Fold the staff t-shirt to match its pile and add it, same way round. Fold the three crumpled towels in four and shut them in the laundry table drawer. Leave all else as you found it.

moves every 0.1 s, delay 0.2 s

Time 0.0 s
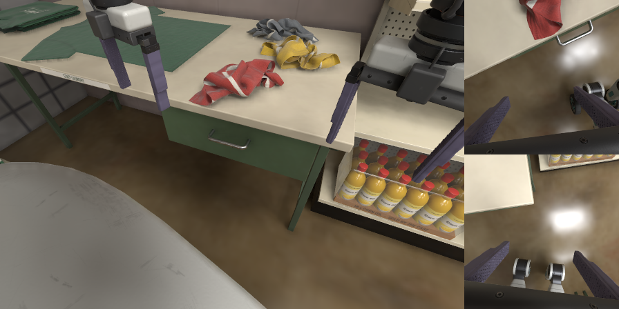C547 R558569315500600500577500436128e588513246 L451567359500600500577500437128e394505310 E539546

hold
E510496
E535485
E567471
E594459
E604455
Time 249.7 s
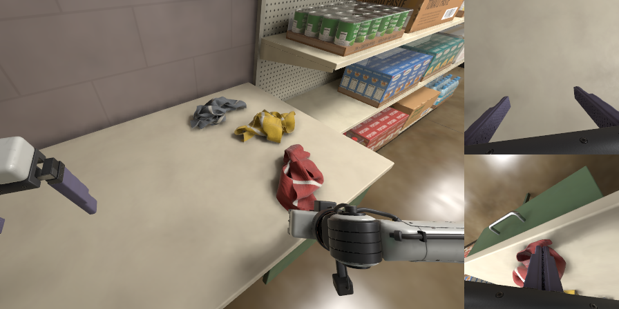C542 R546624330507578562401500511001e614558274 L422581303493597525597500526128e366545252 E500542

hold
R501505499
hold
R501504499
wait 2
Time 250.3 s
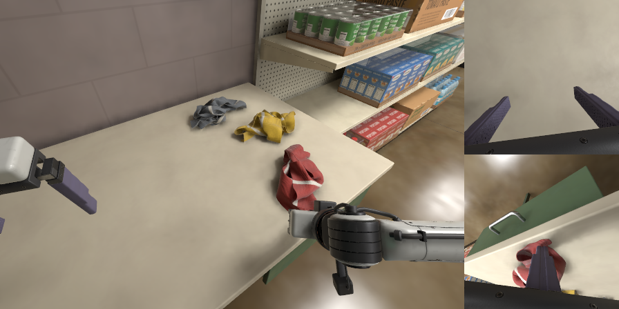C542 R546624330507578562401500511000e614558274 L422581303493597525597500526128e366545252 E500542

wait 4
R501505499
hold
hold
hold
R500495500
R499490501
R499485503499500500500
R499484502
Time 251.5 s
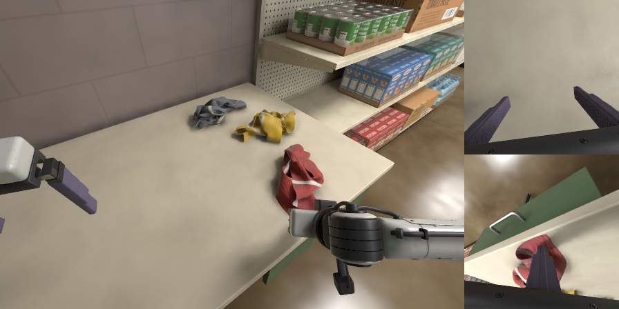C542 R545622329507578562401500511000e614557274 L422581303493597525597500526128e366545252 E500542

R499483502
R499490501
hold
hold
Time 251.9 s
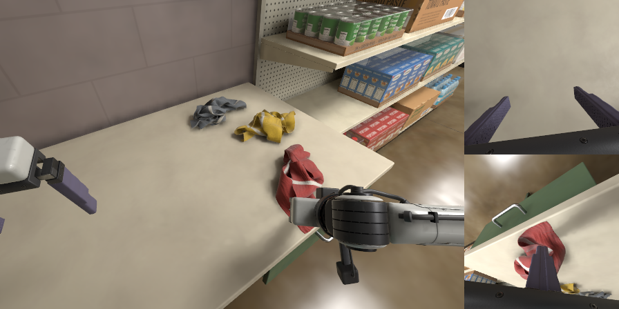C542 R545616330507579561401500511000e614555275 L422581303493597525597500526128e366545252 E500542

E500496
E500478
E500455
E500440
E500447
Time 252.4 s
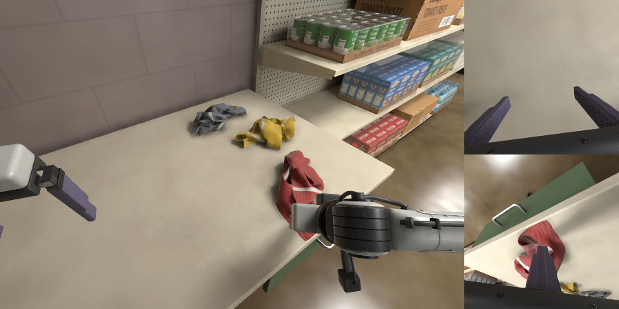C538 R545618329507579561401500511000e614556274 L422583302493597525597500526128e366547251 E500538

hold
hold
hold
hold
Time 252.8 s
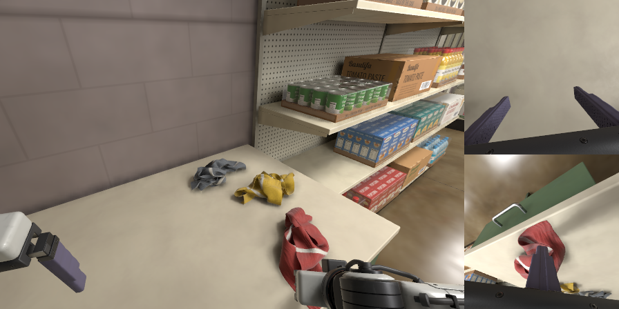C527 R545622328507579561401500511000e614560273 L422587300493597525596500526128e366551249 E500527

hold
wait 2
R498502506496494500500
R496504512492489500500
R496504514491487501500
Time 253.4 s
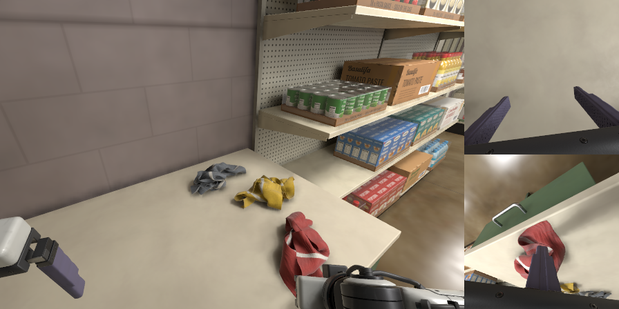C527 R545623329505580559400501507000e614560273 L422587300493597525596500526128e366551249 E500527

R496504513492487501500
R497506508495492500500
R499509502
R500512499
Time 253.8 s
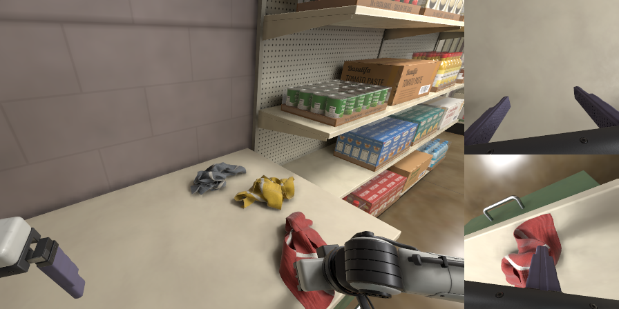C527 R543625334496587550400500491000e615557273 L422587300493597525596500526128e366551249 E500527

R500511500
R500507500
hold
hold
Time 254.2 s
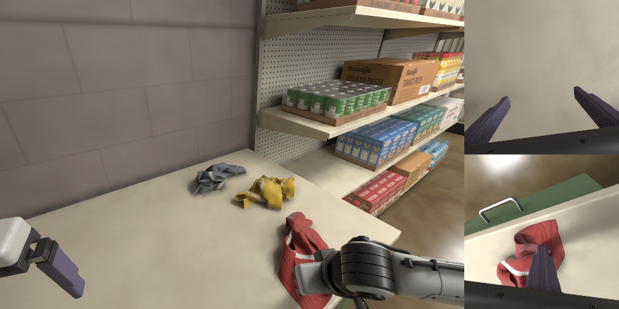C527 R543629334496587550400500491000e615559273 L422587300493597525596500526128e366551249 E500527

R500500500
R500501500
R500505500500500501500
R500508500
R500507500
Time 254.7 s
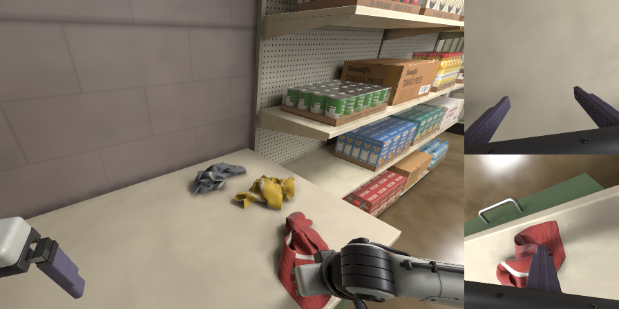C527 R543630334495587550400500491000e615559272 L422587300493597525596500526128e366551249 E500527

R499506500
hold
R500505498
R502505495
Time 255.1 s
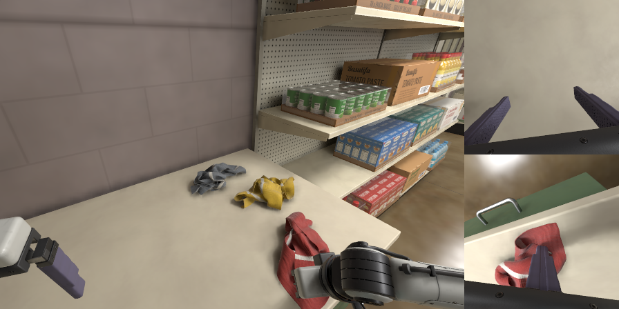C527 R543631335495586550400500491000e615560272 L422587300493597525596500526128e366551250 E500527

R505504492
R506504489
R506504489
R506505489
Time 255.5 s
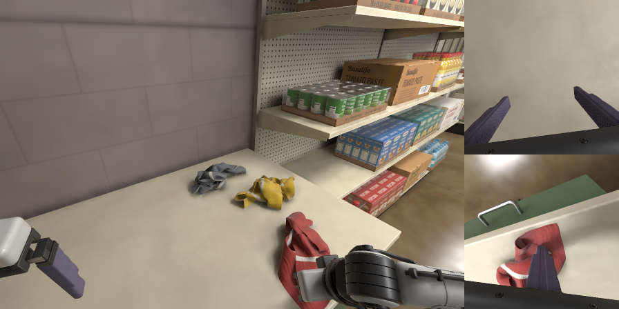C527 R544631332495586551400499491000e616559270 L422588300493597525597500526128e366551249 E500527

R507505489
R507505488
R507506488
R506506488
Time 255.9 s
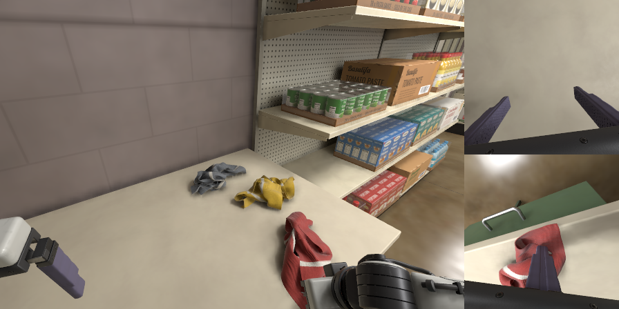C527 R547631328495586551400499490000e619559267 L422587300493597525596500526128e366551249 E500527

R506506489
R505506492
hold
hold
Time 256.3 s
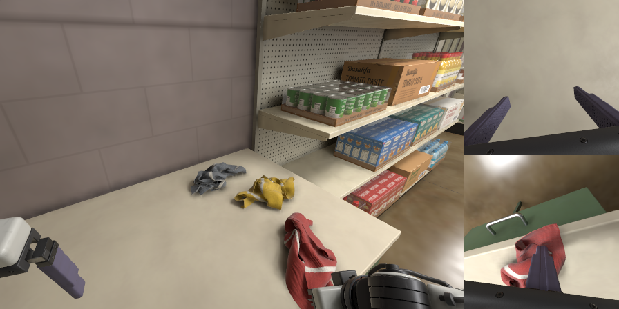C527 R548631325494586551400499490000e621559265 L422587300493597525596500526128e366551249 E500527

hold
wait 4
R502494496499500500540
R503487493500500499540
R503481494502500499540
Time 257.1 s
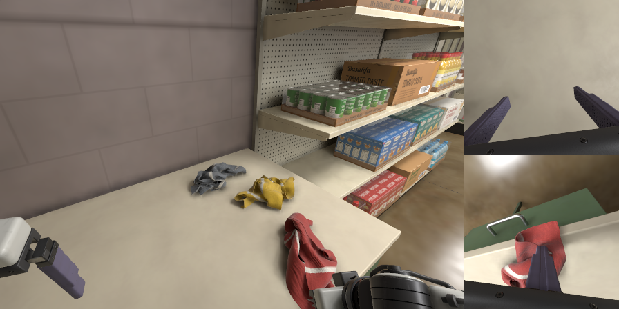C527 R548631325494586551400499490000e621559264 L422587300493597525596500526128e366551249 E500527

R502481494502501501540
R501489493503505506532
R501499492504508511500
R501503491505510513500
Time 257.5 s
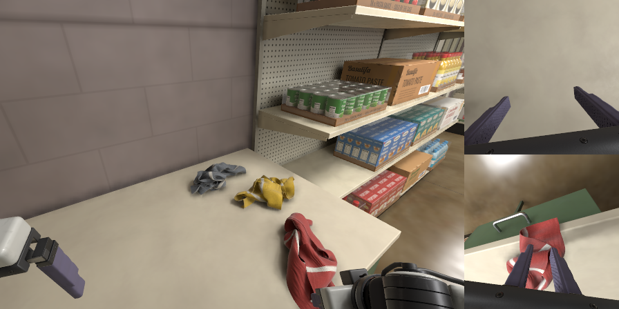C527 R550624322495585553400499491041e623556262 L422587300493597525596500526128e366551249 E500527

R501503492505510514500
R500504492504510514500
R501504492504510513500
R501503491505510513500
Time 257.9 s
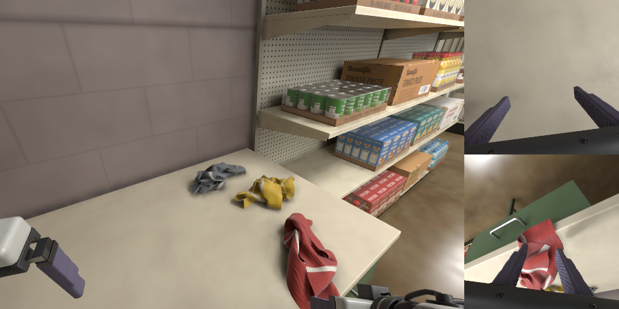C527 R550624318486578560403479506055e629558251 L422587300493597525597500526128e366551249 E500527

R501503491505510514500
R500503491505510514500
R501503492505510514500
R501503492504510514500
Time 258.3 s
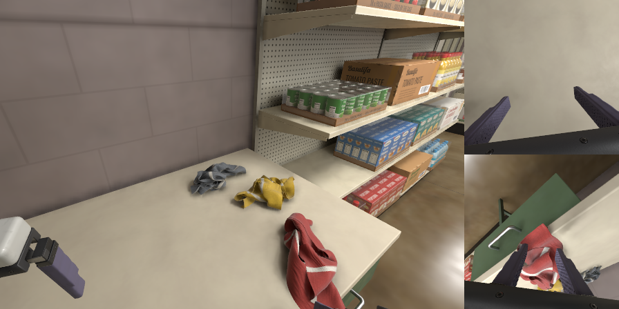C527 R550625314481570569411458518055e632559242 L422587300493597525597500526128e366551249 E500527

R502503492504510513500
R502503492505510513500
R502503491505510514500
R502503492505510514500
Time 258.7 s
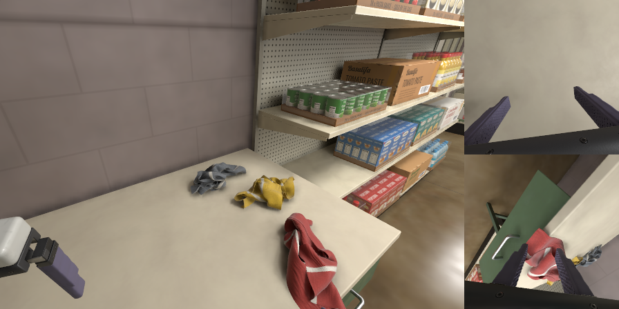C527 R551627310479561576425439527055e633561236 L422587300493597525596500526128e366551249 E500527

R502503492505510513500
R502502492504510513500
R503502492504510514500
R503503491505510514500
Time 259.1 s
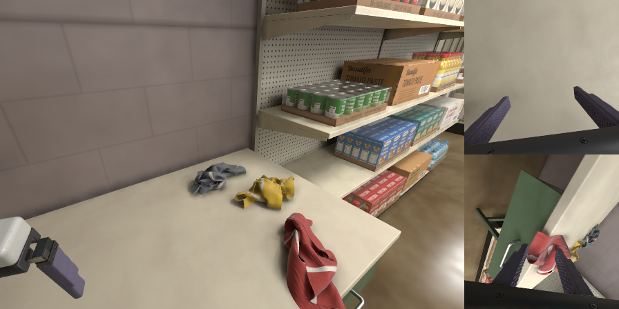C527 R552628306479551584444424532055e633564233 L422587300493597525596500526128e366551249 E500527

R503503491505510514500
R503503492505511513500
R503502492504510512500
R501501495502506508500
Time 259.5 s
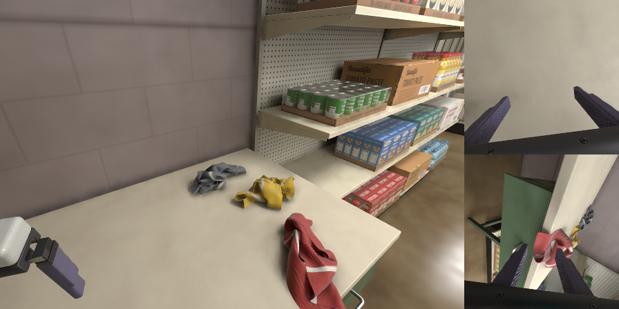C527 R553629303483540590467412533055e631570231 L422587300493597525596500526128e366551249 E500527

R500501498
hold
hold
R498504502506503503500e492515506
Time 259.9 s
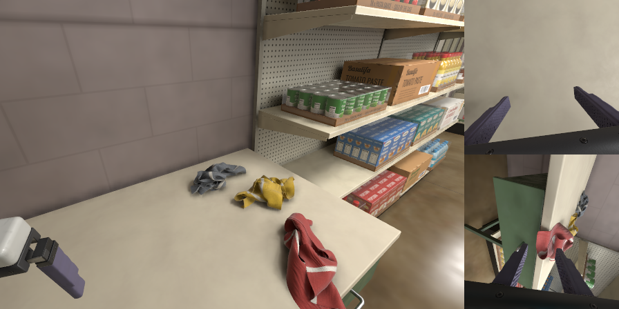C527 R554630301486536592478408533055e630573230 L422587300493597525596500526128e366551249 E500527

R495507504512506506500
R493508505515507508500
R494509504514508508500
R494508502513507507500
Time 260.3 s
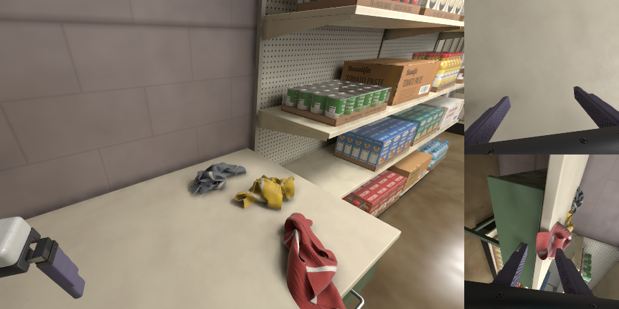C527 R552632302490524597485404522055e624583232 L422587300493597525597500526128e366551249 E500527

R495506501510505505500
hold
hold
R501500500500500500500
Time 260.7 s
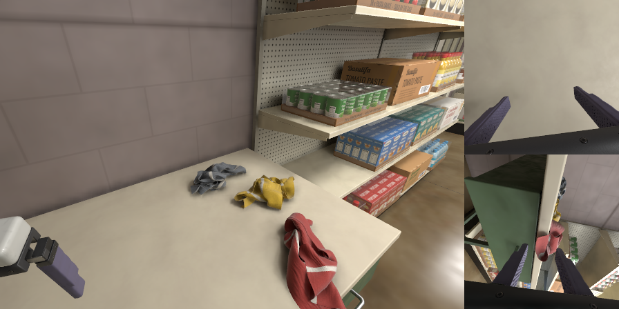C527 R550635303497506600496400506055e617593233 L422587300493597525596500526128e366551249 E500527

hold
hold
R499500501
R499500503
